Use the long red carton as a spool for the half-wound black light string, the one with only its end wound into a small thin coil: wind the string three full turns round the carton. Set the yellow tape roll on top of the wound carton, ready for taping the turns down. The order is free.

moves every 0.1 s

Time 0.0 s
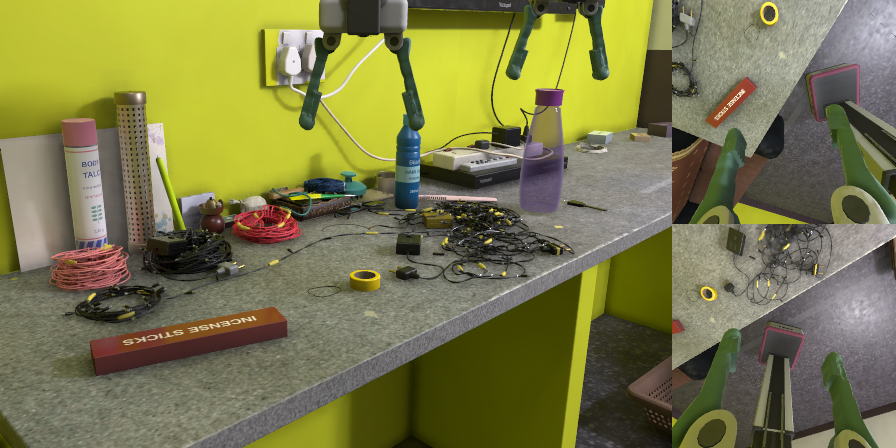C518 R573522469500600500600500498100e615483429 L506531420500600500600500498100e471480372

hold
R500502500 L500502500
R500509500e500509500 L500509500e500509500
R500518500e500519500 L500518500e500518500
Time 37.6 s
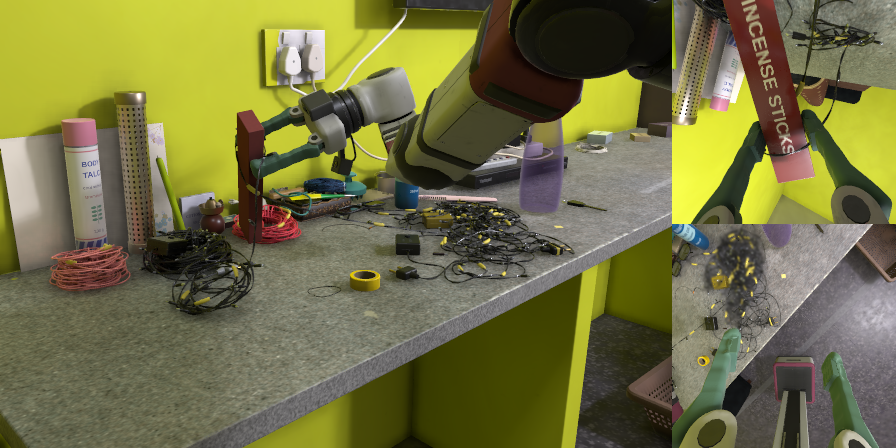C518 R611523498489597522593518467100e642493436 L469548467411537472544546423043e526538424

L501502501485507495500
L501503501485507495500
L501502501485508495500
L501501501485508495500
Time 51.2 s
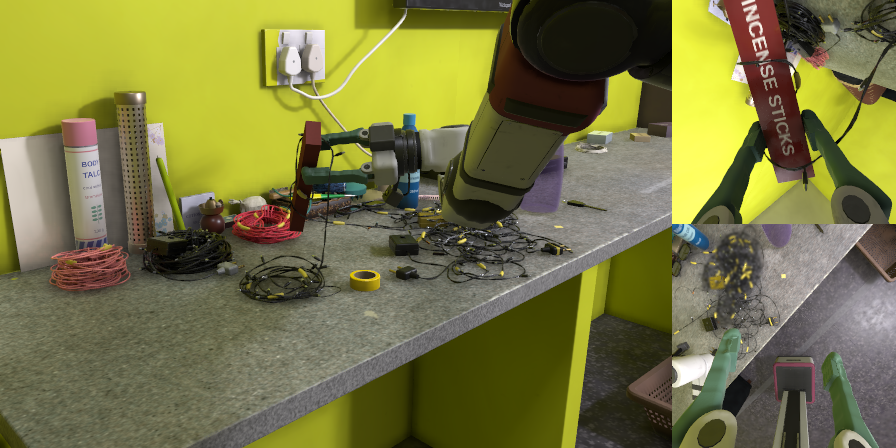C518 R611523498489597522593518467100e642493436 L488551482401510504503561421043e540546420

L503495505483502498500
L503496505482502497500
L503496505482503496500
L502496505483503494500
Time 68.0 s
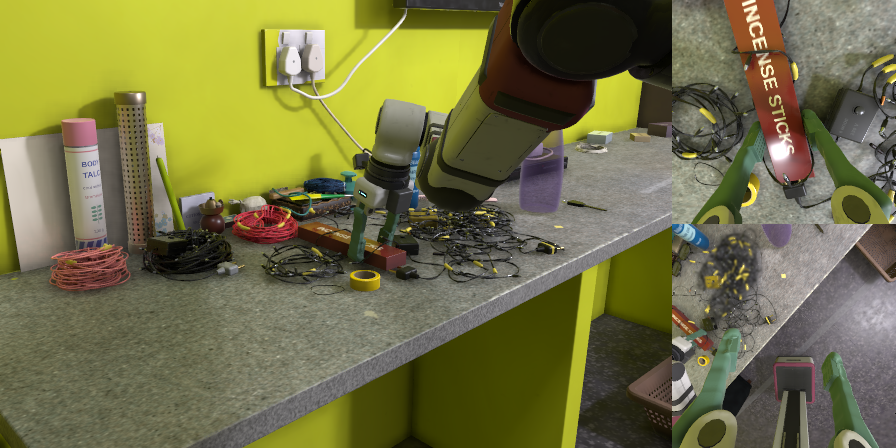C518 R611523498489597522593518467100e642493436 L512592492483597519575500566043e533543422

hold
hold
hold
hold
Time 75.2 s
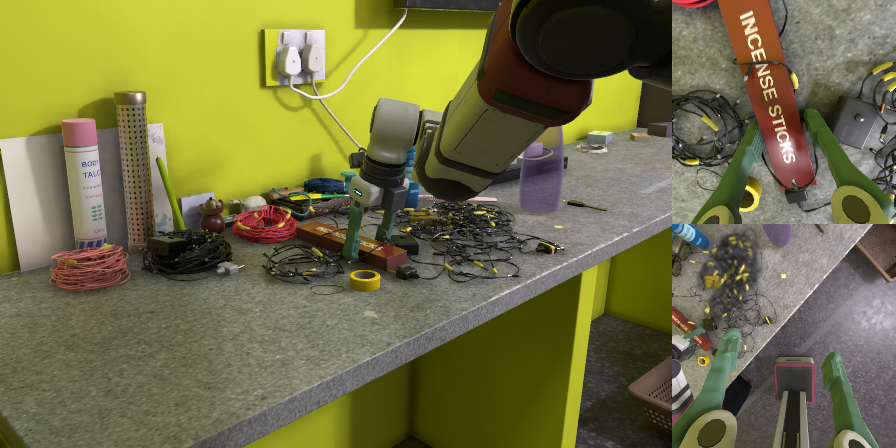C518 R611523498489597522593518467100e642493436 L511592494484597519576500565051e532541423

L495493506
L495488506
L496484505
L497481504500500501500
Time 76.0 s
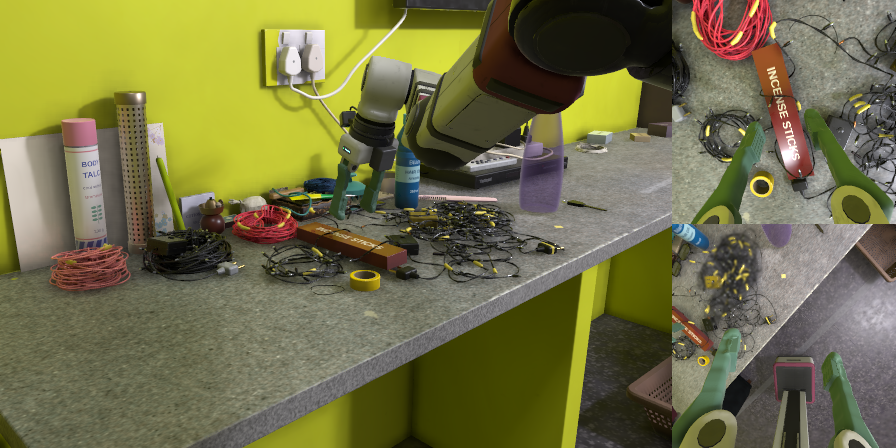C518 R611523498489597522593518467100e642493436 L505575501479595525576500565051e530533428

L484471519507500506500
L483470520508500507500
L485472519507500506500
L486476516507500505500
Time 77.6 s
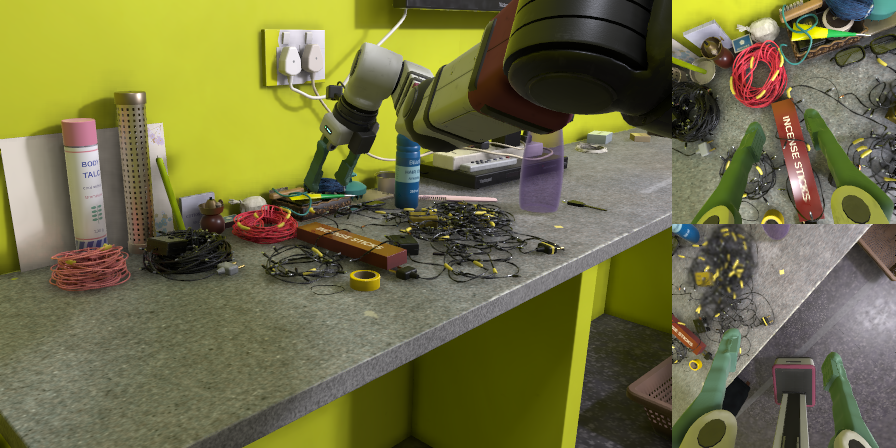C518 R611534498489597522593518467100e642503436 L495569513467586539576500565051e530529433

R501520500e500521500 L500520500e500521500
R500520499e500521500 L500521499e500521500
R500519499e500520500 L500519499e500520500
R500517500e500517500 L500517500e500518500
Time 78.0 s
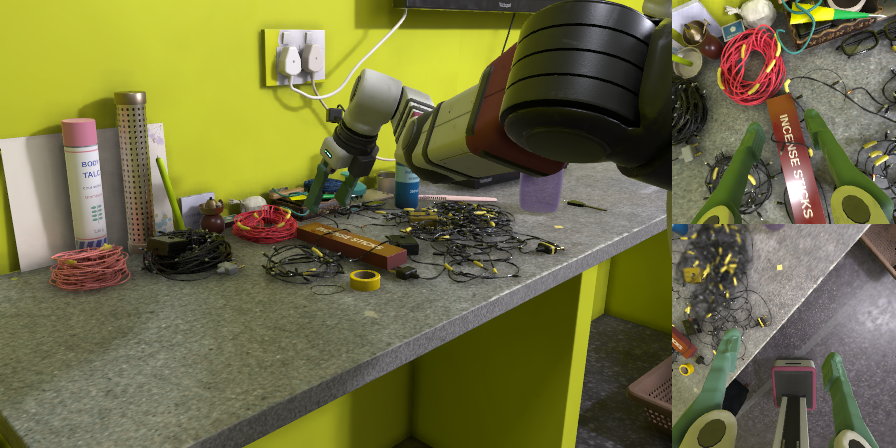C518 R611543498489597522593518467100e642512436 L495578512467586539576500565051e530538433

R500511500e499511500 L500512500e500516501
R500504500 L500504500e499509501
hold
hold
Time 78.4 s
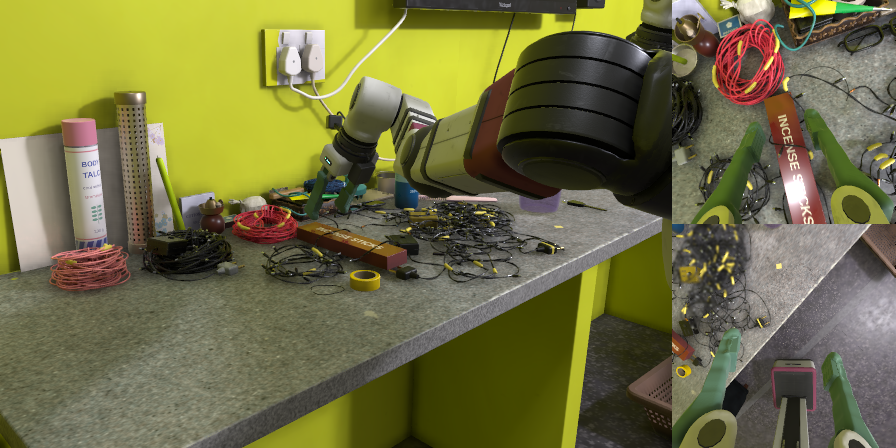C518 R611545498489597522593518467100e642515436 L495580513467586539576500565051e530543433

hold
hold
L500504500
L499507500500499500500
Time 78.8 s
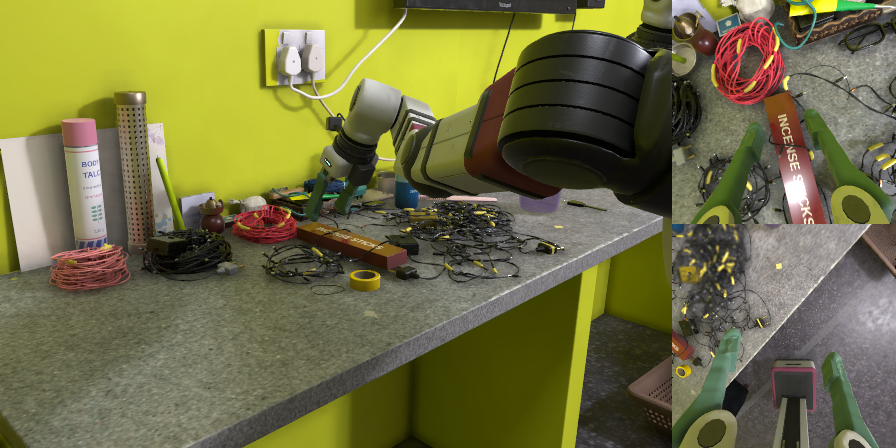C518 R611545498489597522593518467100e642515436 L495581512467586538576500565051e530543433

L499511501
L499513501
L499514500
L500515499
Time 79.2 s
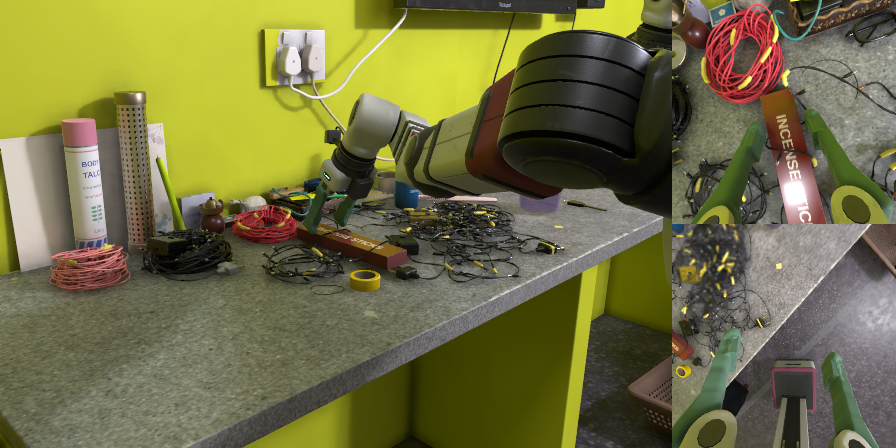C518 R611545498489597522593518467100e642515436 L494587513467586538575500566051e531543433

L502514498
L503511496499499499500
L505507495498500498500
L506505493497500498500
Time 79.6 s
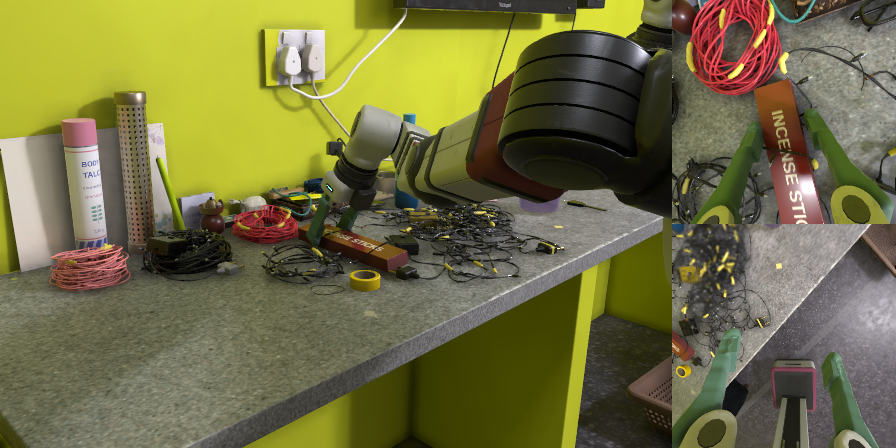C518 R611545498489597522593518467100e642515436 L496591511468587537575500566051e531545433

L507504491497500497500
L508504491496500496500
L508504491496500496500
L508503491496500496500
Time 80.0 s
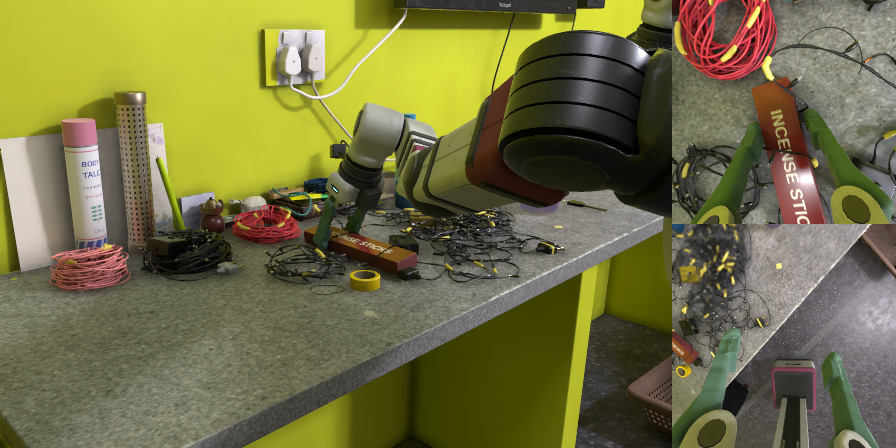C518 R611545498489597522593518467100e642515436 L499591507472590532575500566051e530548431

L507503491496500497500
L506503492496500497500
L505502494497500497500
L504501496498500498500
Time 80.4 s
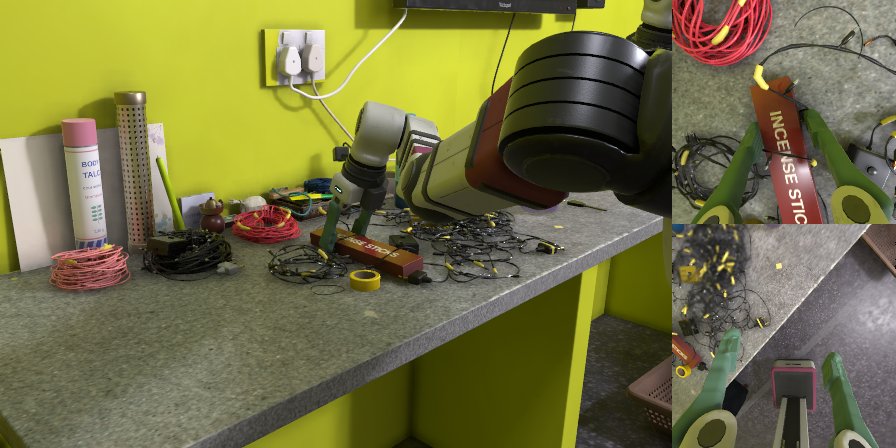C518 R611545498489597522593518467100e642515436 L502592504476593528575500566051e530550431

hold
hold
hold
L499500500505500504500
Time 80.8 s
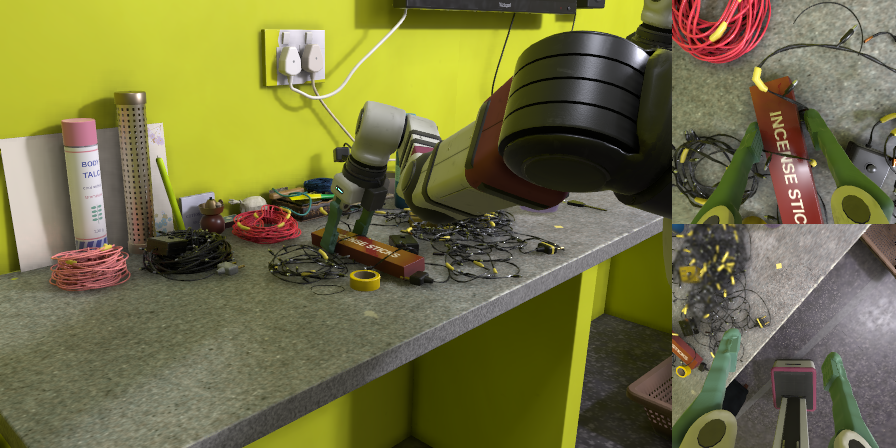C518 R611545498489597522593518467100e642515436 L502592504475593528575500566051e530550431

L499500501509500507490
L500500501506499505490
L500500500502499502490
hold
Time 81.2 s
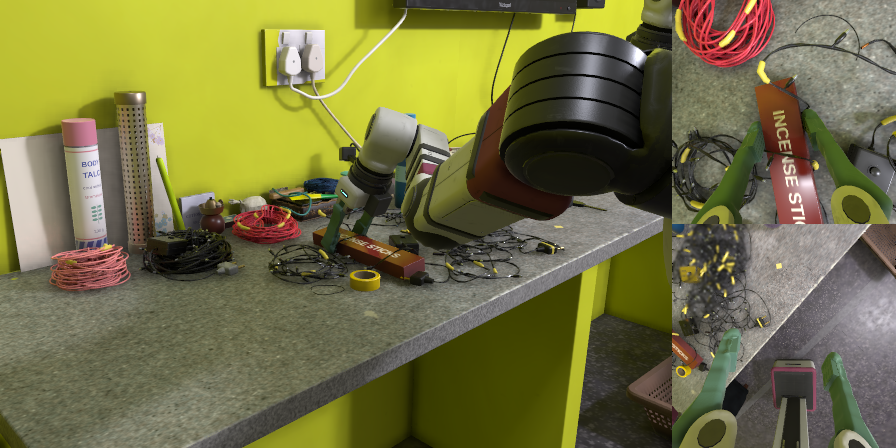C518 R611545498489597522593518467100e642515436 L502592504469589534575500567045e530556427

L500501500501500500490
L500501500500500500490
L500501500500500500490
L500501500500500500490
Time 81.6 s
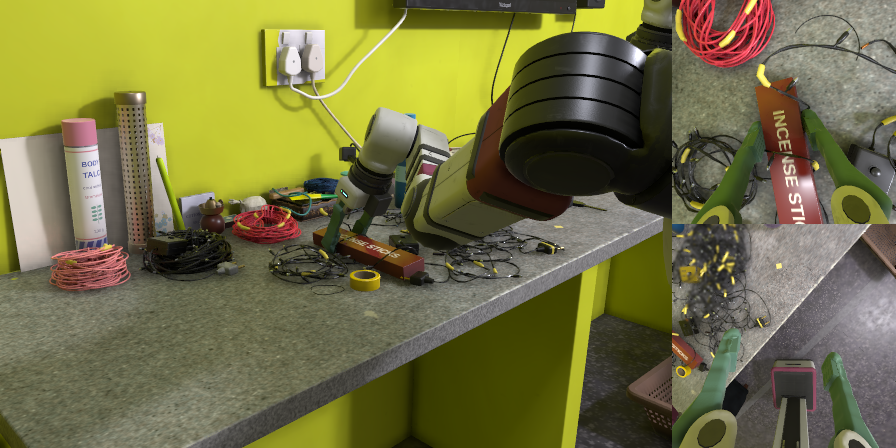C518 R611545498489597522593518467100e642515436 L502592504469589535575500566044e530557427

hold
hold
hold
hold
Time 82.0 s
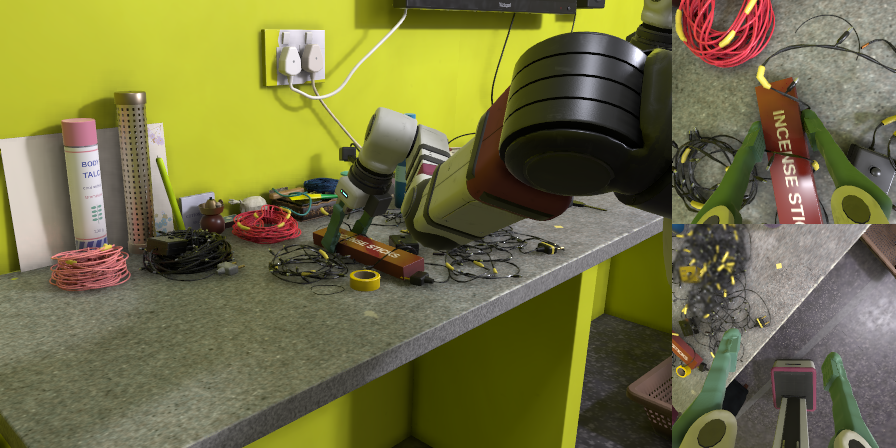C518 R611545498489597522593518467100e642515436 L502592504469589534575500566044e530557427

L500500501
L499498501502500501500
L497495502503499502500
L494492504504499503500
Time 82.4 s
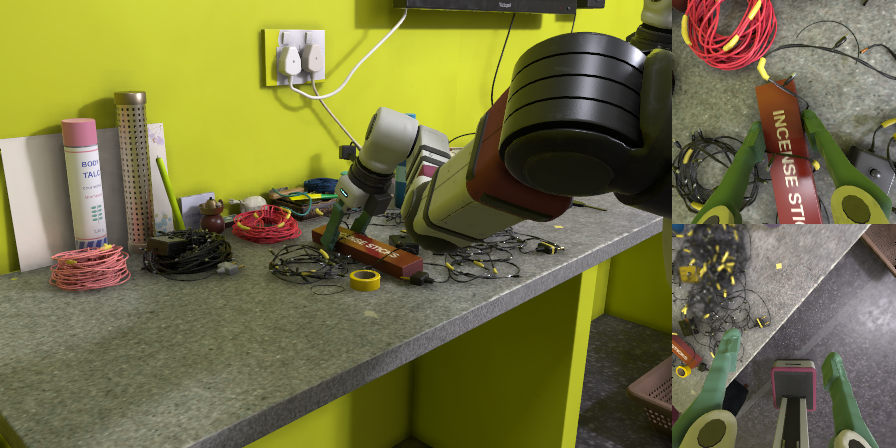C518 R611545498489597522593518467100e642515436 L501590505467587537574500567043e530557427

L492489505504498504500
L490489506505498504500
L488490507505497504500
L487493507504497504500
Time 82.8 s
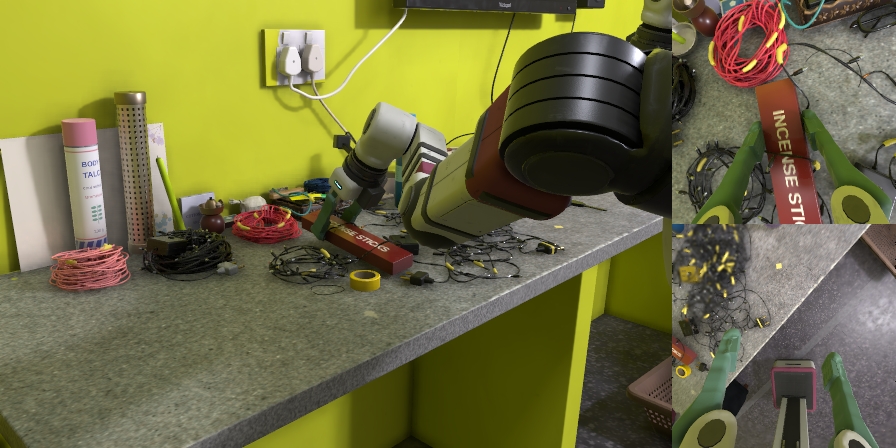C518 R611545498489597522593518467100e642515436 L496586508460582541572500570043e529556427

L486494508503497503500
L487497508501497502500
L489498507501498501500
L492499505501498500500
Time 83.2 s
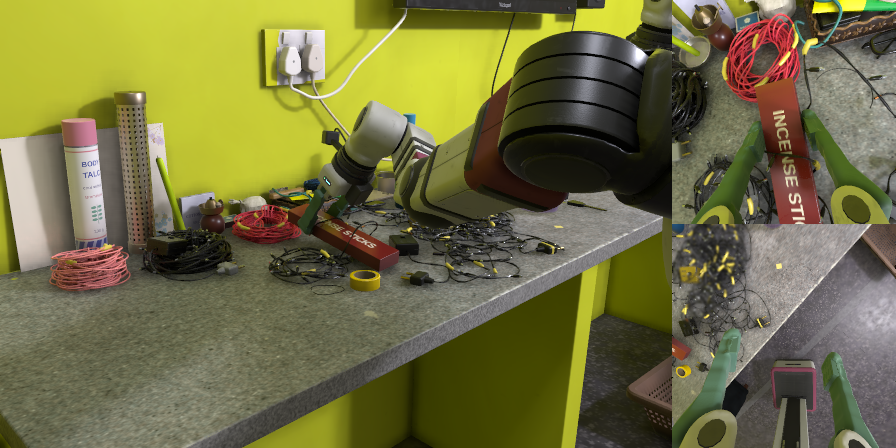C518 R611545499489597522593518467100e642515436 L490585511457580541569500572043e529551430

L494500503
hold
hold
hold
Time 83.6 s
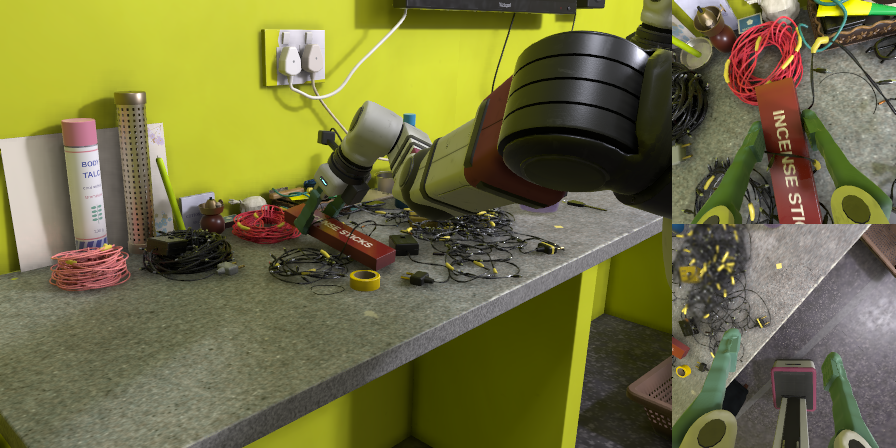C518 R611545498489597522593518467100e642515436 L489585512457580541568500573043e529549431

hold
hold
hold
L500501500
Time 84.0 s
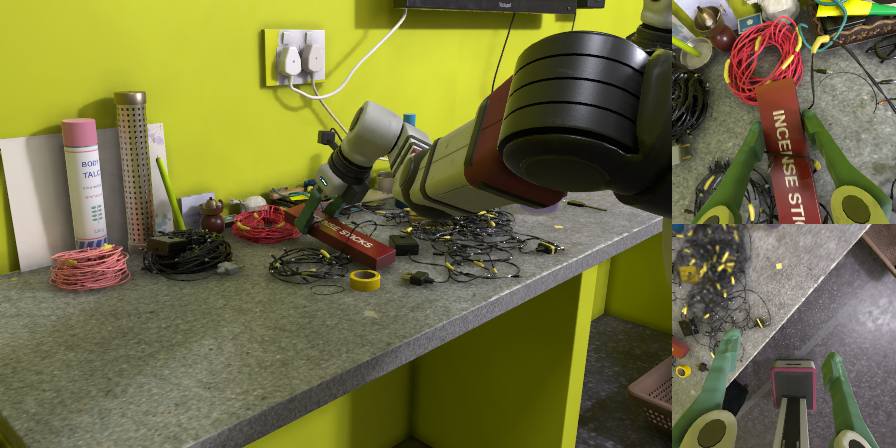C518 R611545498489597522593518467100e642515436 L489585512457580541568500573043e529549431

L499502501499500500500
L499502501
L500503500499500499500
hold
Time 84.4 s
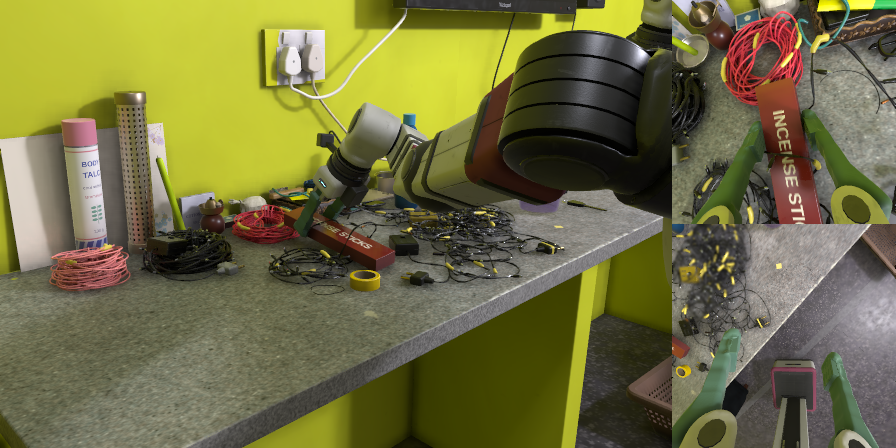C518 R611545498489597522593518467100e642515436 L489587512458582539568500573043e530547432

hold
hold
L500500500501500501510
L500500500501500501507
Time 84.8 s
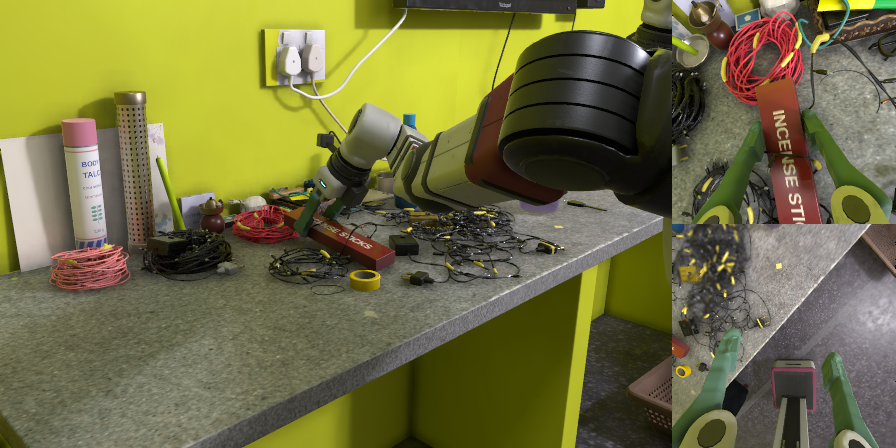C518 R611545498489597522593518467100e642515436 L489587512457581540568500573043e530547432

L500500500500500500500
hold
hold
hold
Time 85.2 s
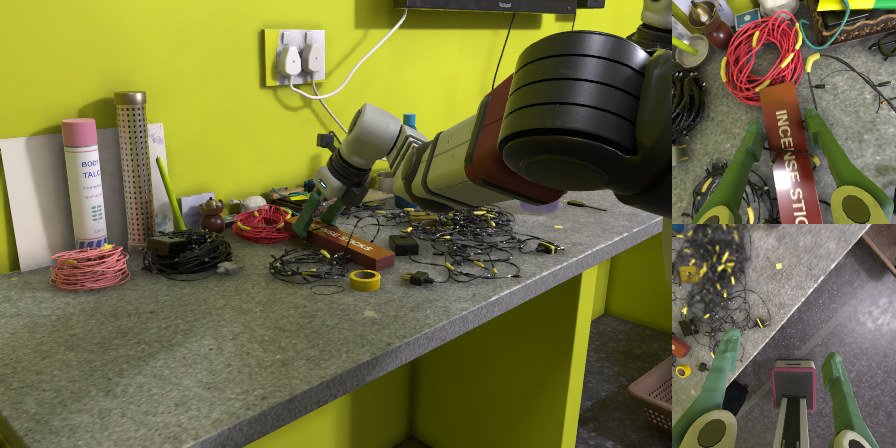C518 R611545498489597522593518467100e642515436 L489587512457581540568500573051e530547432

hold
hold
hold
hold
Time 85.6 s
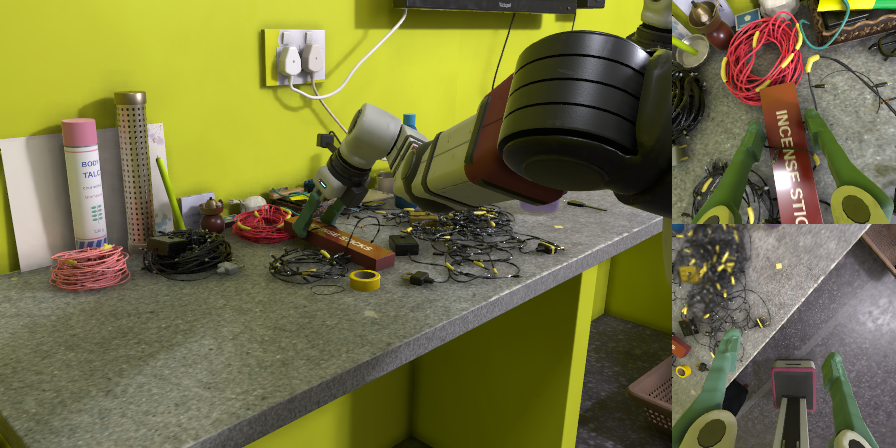C518 R611545498489597522593518467100e642515436 L489587512457581540568500573051e530547432

hold
L501502499499500499500
L502503499499501498500
L503504498498502498500
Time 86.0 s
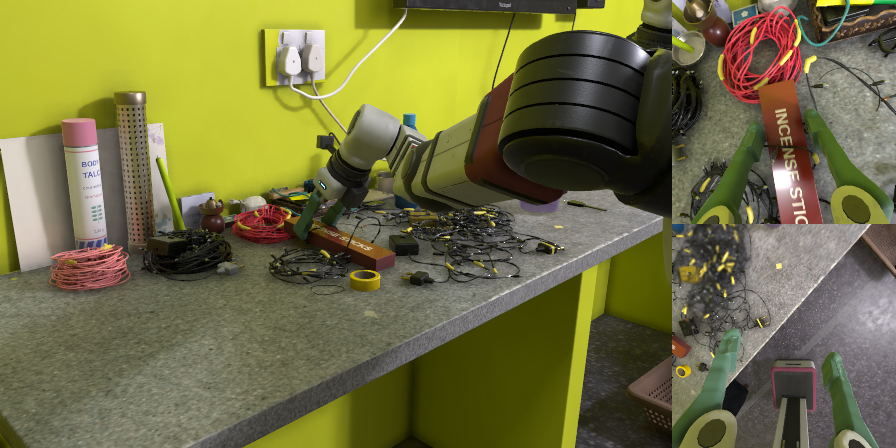C518 R611545498489597522593518467100e642515436 L490588512459582539569500572051e530547432

L504505496497502497500
L506505495497501497500
L507504493497501497500
L508504492498501497500
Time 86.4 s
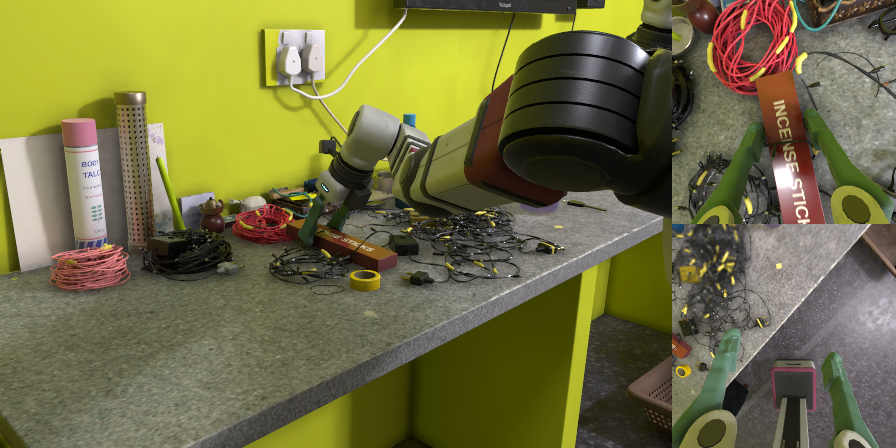C518 R611545498489597522593518467100e642515436 L492590509463586536571500571051e529548431

L507503492498500498500
L507502492498500498500
L508501493
L508501492499500499500
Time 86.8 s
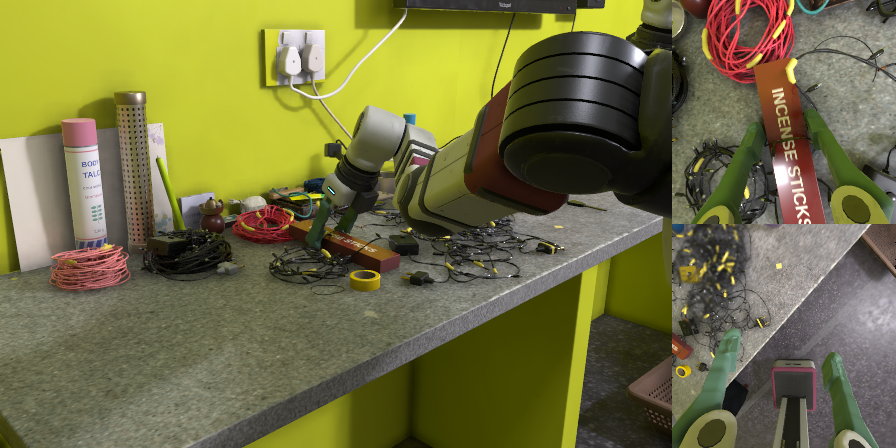C518 R611545498489597522593518467100e642515436 L496590506466587535571500571051e529553429

L507501492
L507501493499500499500
L506500494498500499500
L504501495
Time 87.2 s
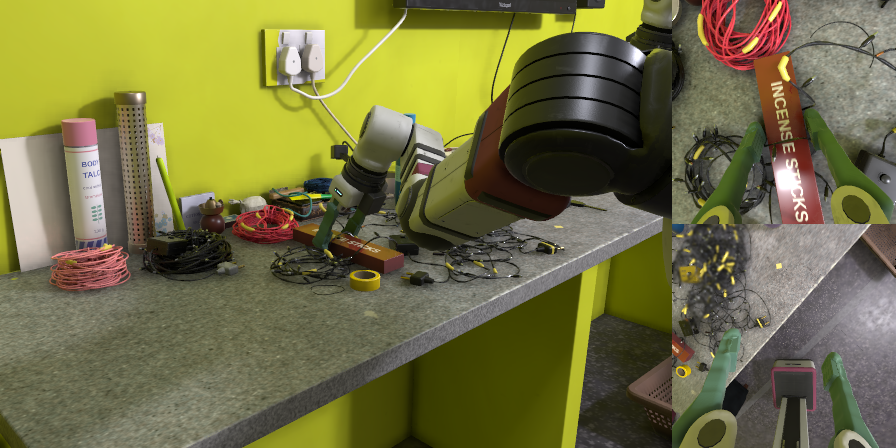C518 R611545498489597522593518467100e642515436 L499591503467588533571500571051e529557427

L503501497
L502500499
hold
hold
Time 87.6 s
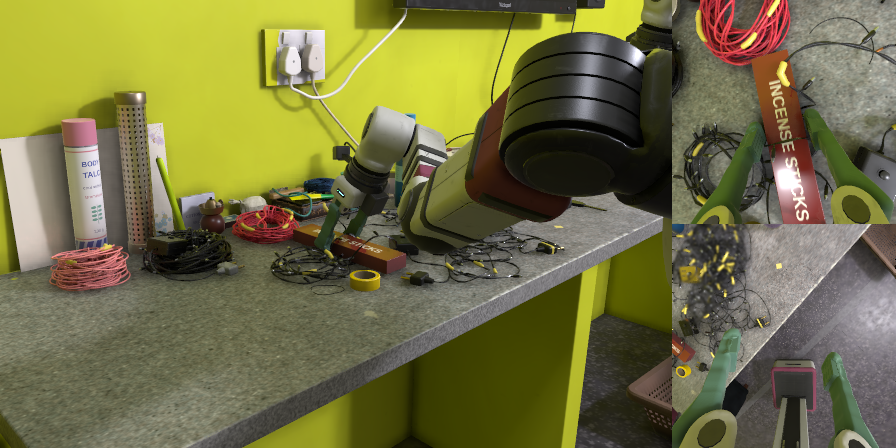C518 R611545498489597522593518467100e642515436 L499591502467588533571500571051e529557426

hold
L500500500500500499490
L500500500500500499490
L500499500500500500490
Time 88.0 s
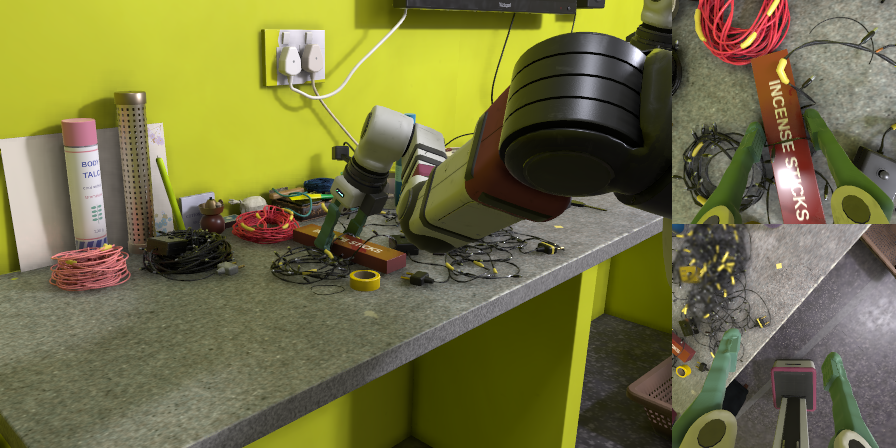C518 R611545498489597522593518467100e642515436 L499591502467589533571500571051e529557426

hold
L500500500500500500490
L500500499500500500490
L500500499500500500490
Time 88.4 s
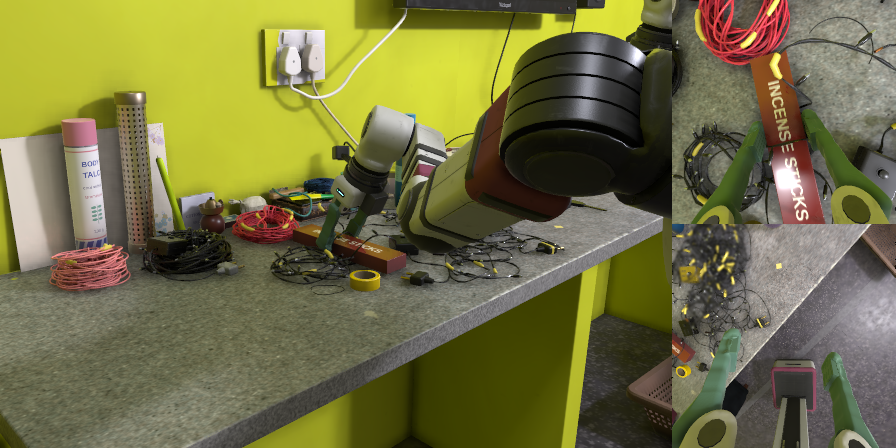C518 R611545498489597522593518467100e642515436 L499591502467589533571500571044e529557426

L500500500500500500490
L500500500500500500490
hold
L500500499500499500500
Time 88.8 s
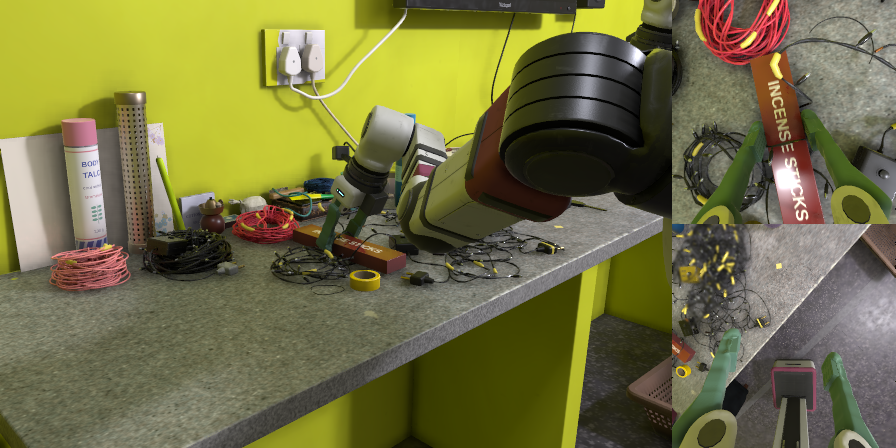C518 R611545498489597522593518467100e642515436 L499591502467589533571500571043e529557426

hold
L499500496500498500500
L498500493501497500500
L496500490500495500500
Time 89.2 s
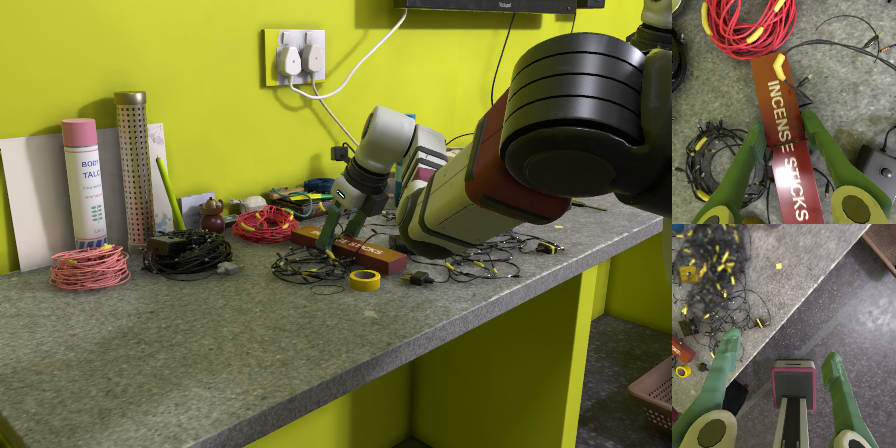C518 R611545498489597522593518467100e642515436 L499591500466588532568500573043e528559425

L494501487500491500500
L491501488500489500500
L489501489500488500500
L487501491500488500500
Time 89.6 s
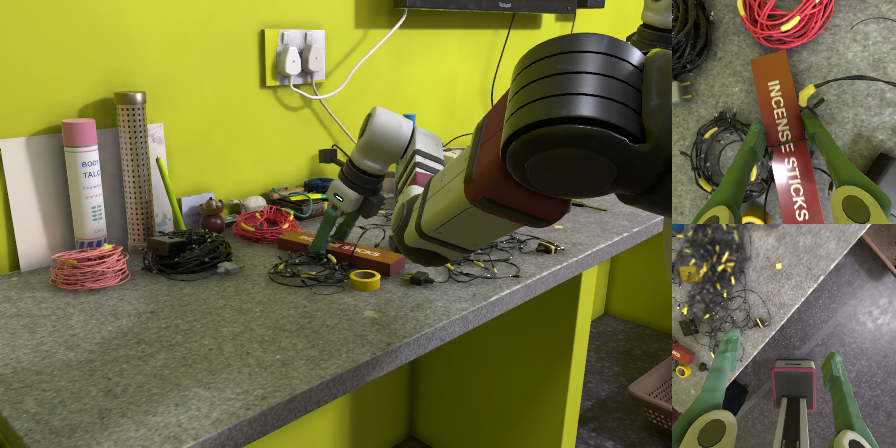C518 R611545498489597522593518467100e642515436 L495591495461589526554499584043e527561424

L487501493500489500500
L488501495499490501500
L490501497499493501500
L493501499500496500500
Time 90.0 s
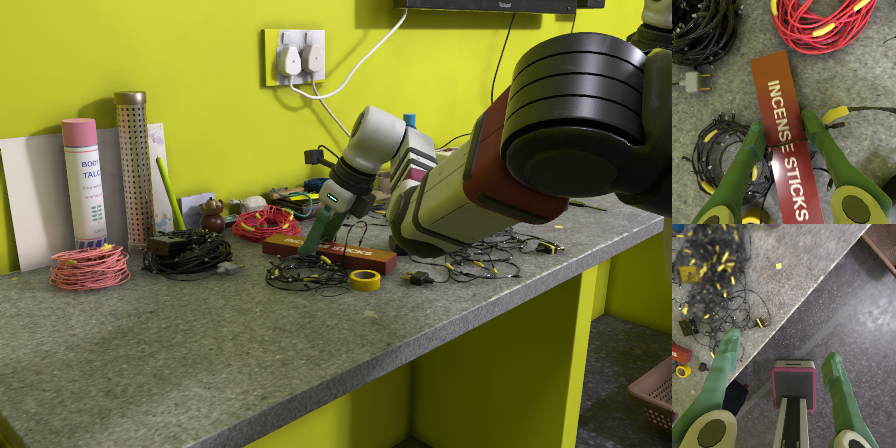C518 R611545498489597522593518467100e642515436 L490591493458589520543500590043e526558425

hold
hold
hold
hold
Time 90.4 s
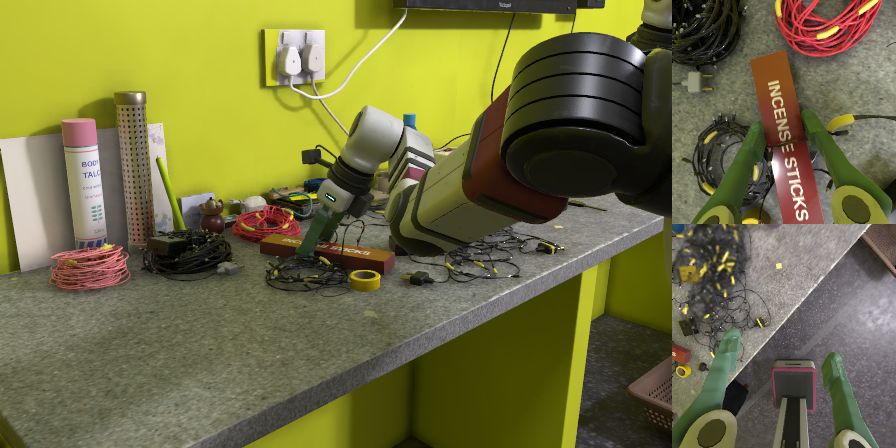C518 R611545498489597522593518467100e642515436 L490591493458589520542500591043e526558425

hold
L497501501
L493502501
L489502502
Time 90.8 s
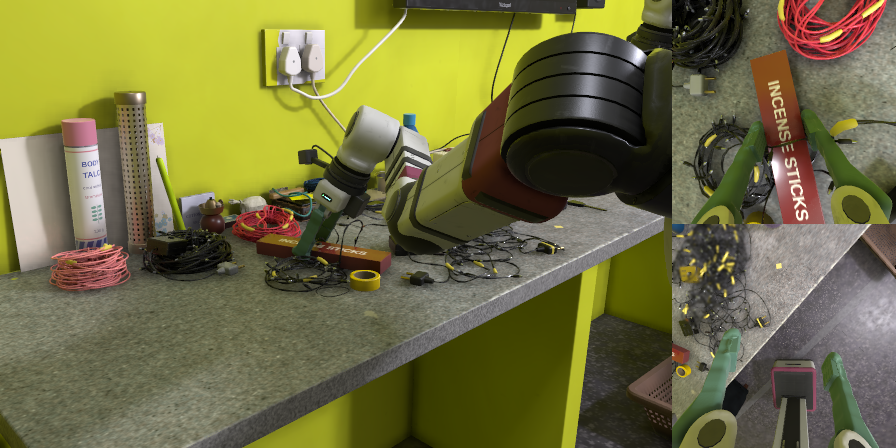C518 R611545498489597522593518467100e642515436 L488591493458589519542500591043e525557425

L487502502
L484502500501502501500
L483502498501504501500
L485502494501507500500
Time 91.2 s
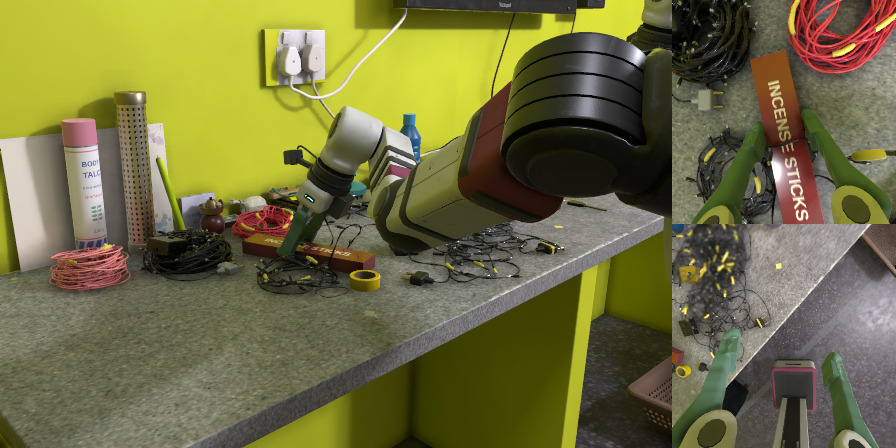C518 R611545498489597522593518467100e642515436 L482591493459588521546500589043e521557424

L487502492500509501500
L490502491500510501500
L492502490500510500500
L494503492500509500500
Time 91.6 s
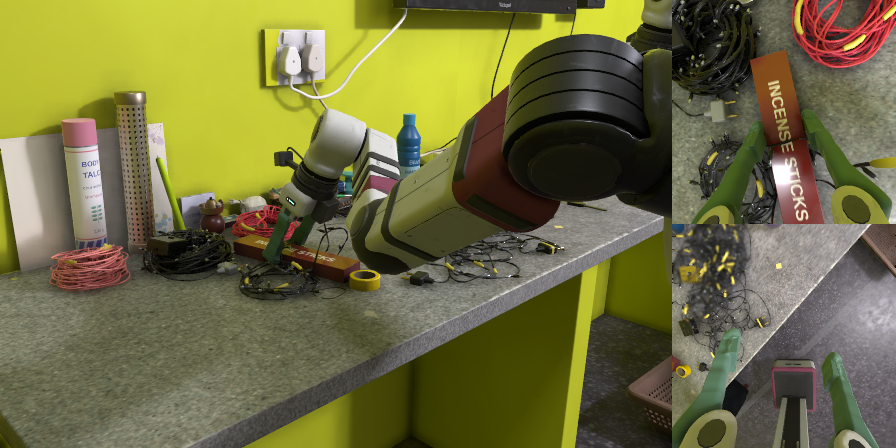C518 R611545498489597522593518467100e642515436 L478591489462588527558500582043e515561418

L497503494500508500500
hold
L499502498
hold
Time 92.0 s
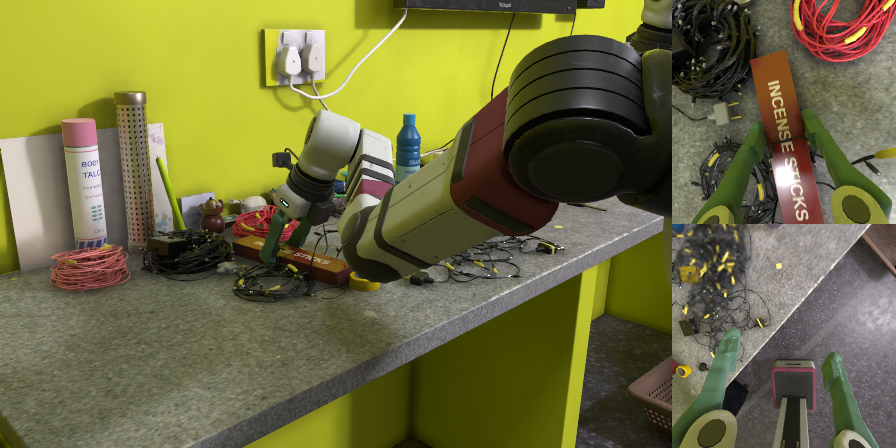C518 R611545498489597522593518467100e642515436 L477591487463589529561500579043e512562416

L500502500
hold
hold
hold
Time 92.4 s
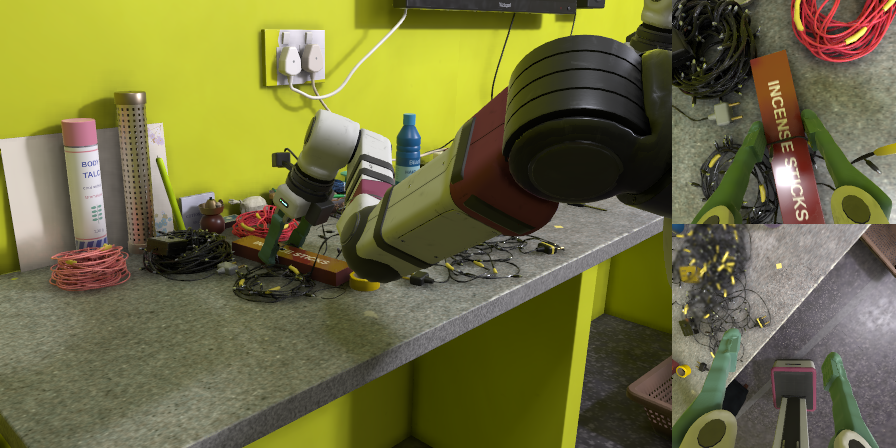C518 R611545498489597522593518467100e642515436 L477591488463589529562500579043e512562416

hold
hold
hold
hold
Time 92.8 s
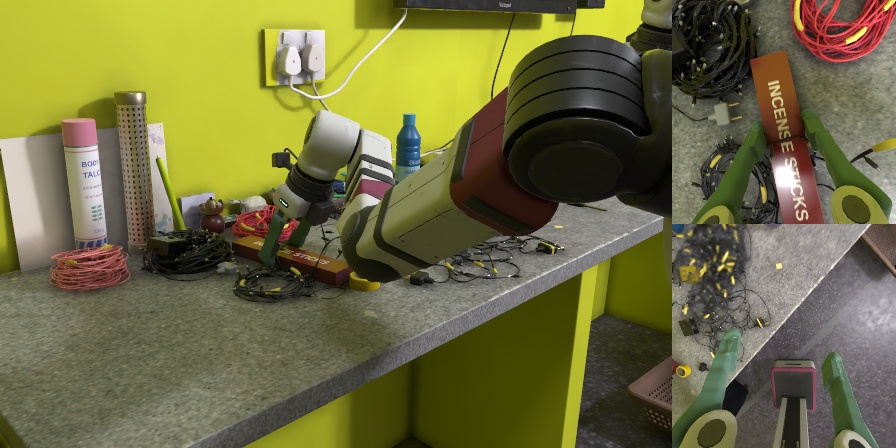C518 R611545498489597522593518467100e642515436 L477591487463589529562500579043e512562416

hold
hold
hold
hold
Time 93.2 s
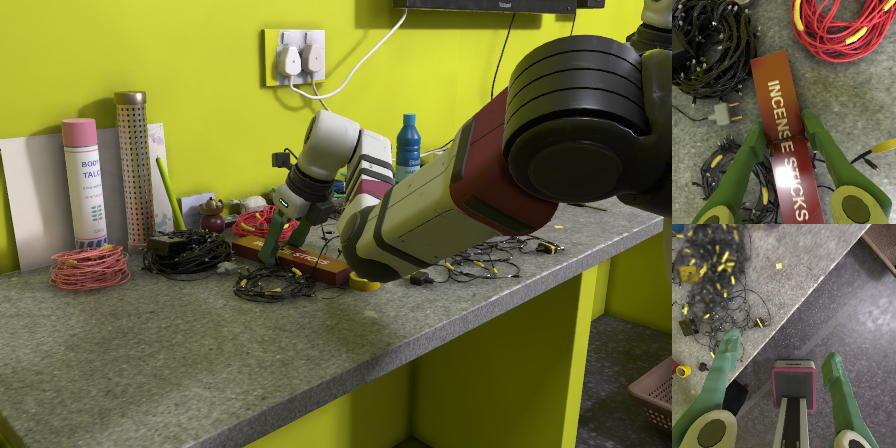C518 R611545498489597522593518467100e642515436 L477591487463589529562500579043e512562416

hold
hold
hold
hold
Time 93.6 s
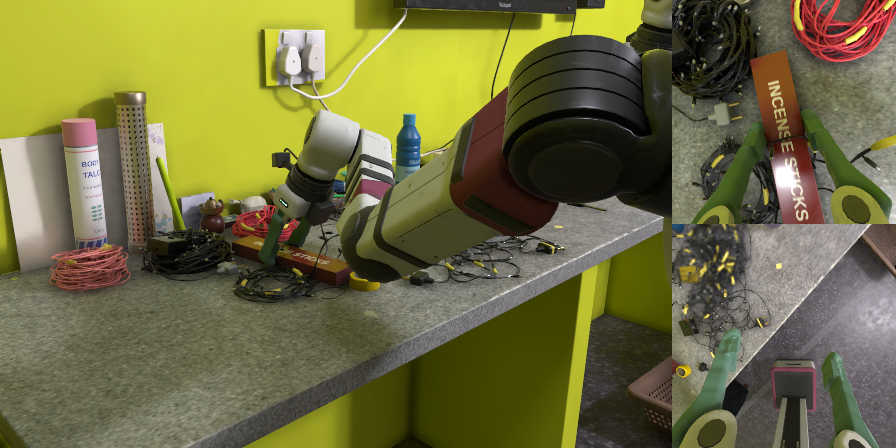C518 R611545498489597522593518467100e642515436 L477591487463589529562500579043e512562416

hold
hold
hold
hold
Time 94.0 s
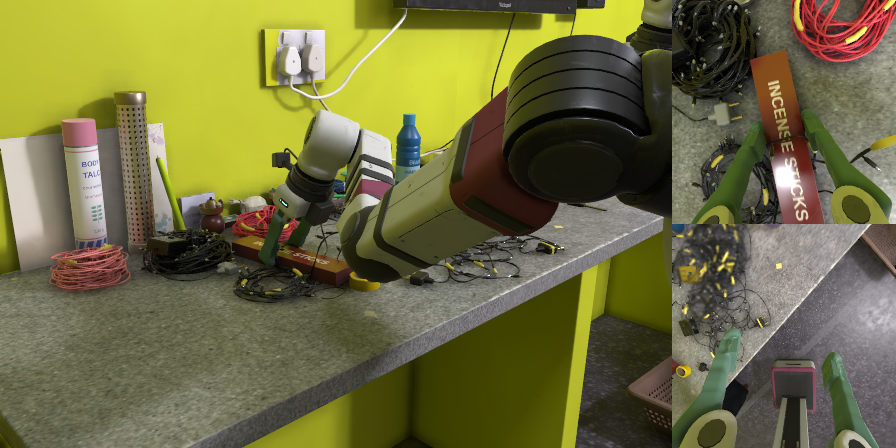C518 R611545498489597522593518467100e642515436 L477591487463589529562500579043e512562416

hold
hold
hold
hold
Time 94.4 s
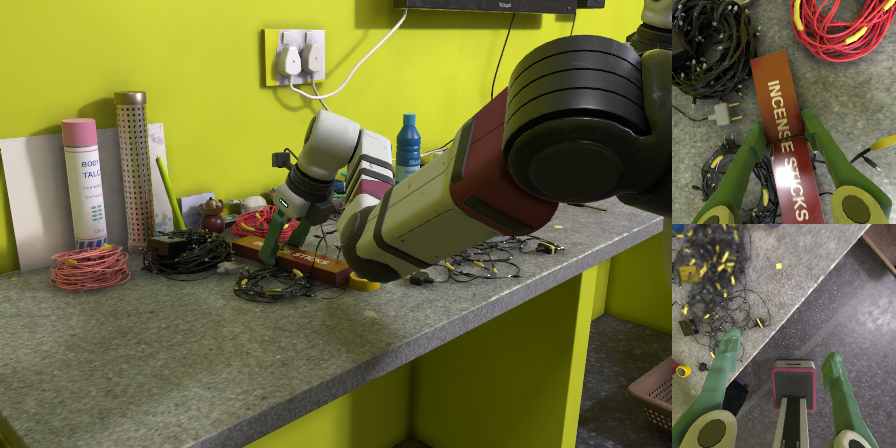C518 R611545498489597522593518467100e642515436 L477591487463589529562500579043e512562416

hold
hold
hold
hold
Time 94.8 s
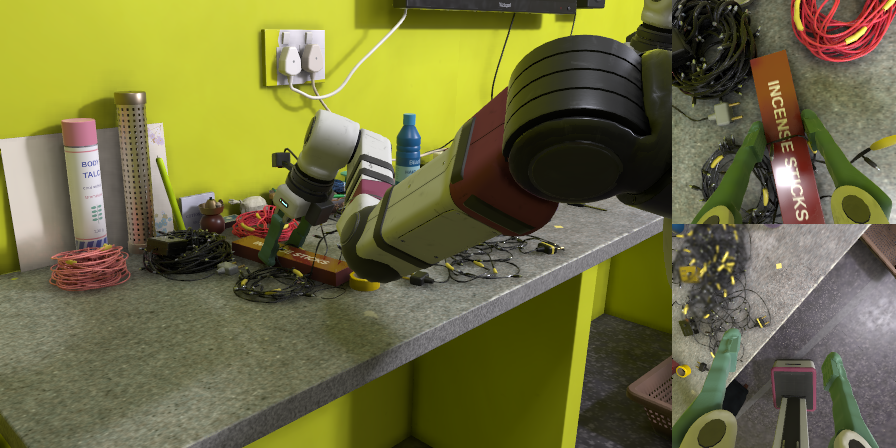C518 R611545498489597522593518467100e642515436 L477591487463589529562500579043e512562416

hold
hold
L501497500499501499500
L503492499497501497500
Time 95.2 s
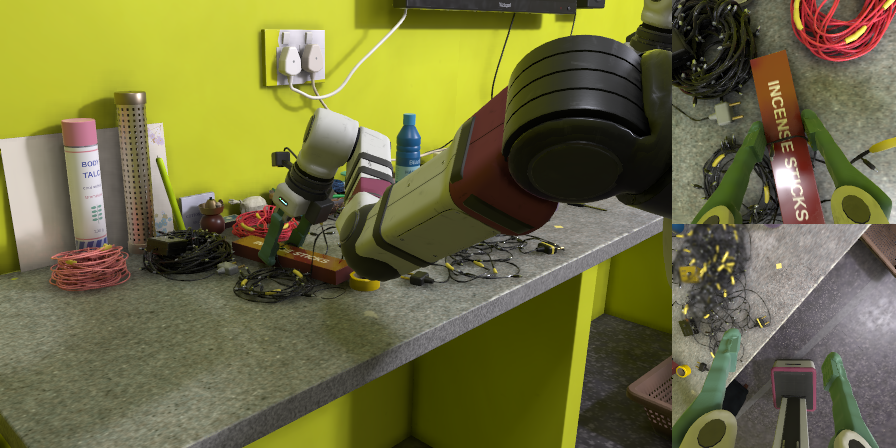C518 R611545498489597522593518467100e642515436 L477590487465589528562500578043e512562416

L509491495497500496500
L515493488497500496500
L517492486497501495500
L514490487496502495500
